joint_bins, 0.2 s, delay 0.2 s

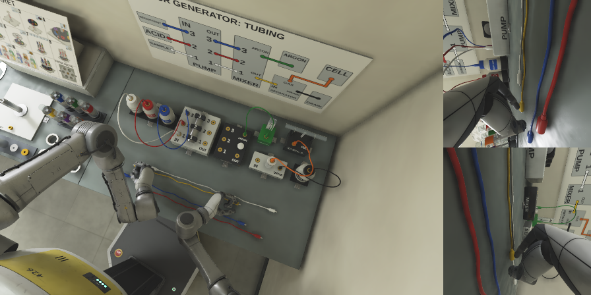R joints 14 30 -75 88 -39 -86 51, 472 -245 23, 25 -78 -57, 95 30 1, 9, tips 16 33 134, 16 69 136, 7 47 80, -11 43 71. L joints 62 9 -138 100 46 -108 124, 390 194 23, -6 82 -57, -100 -7 0, 14, tips 15 -30 134, 16 -72 135, 7 -47 80, -11 -44 71. Torso joints 921. Base. Camera 415 -222 1231, 20 12 -97, 51 -86 0

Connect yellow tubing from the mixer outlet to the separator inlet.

130 124 128 120 129 131 129 22 128 128 128 128 128 128 128 128 128 128 128 128 128 127 128 120 127 134 122 34 128 128 128 128 128 128 128 128 128 128 128 128 128 128 128 128
